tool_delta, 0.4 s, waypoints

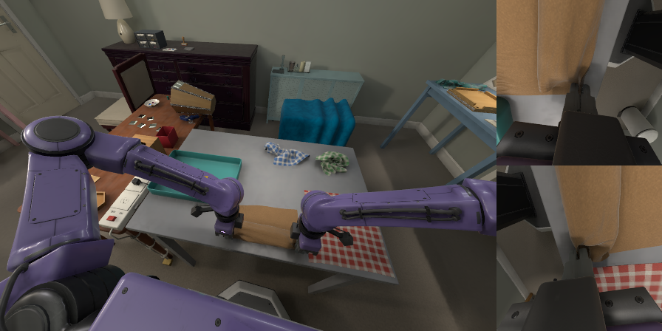R 164 568 151, -3 99 -14, 19 15 97, 3. L -64 569 196, -3 99 -13, -19 -14 -97, 5. Base. Camera 591, 0 75 66, 100 0 0

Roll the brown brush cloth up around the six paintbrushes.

R499501496499499500501 L500499495500500500499 B499500500
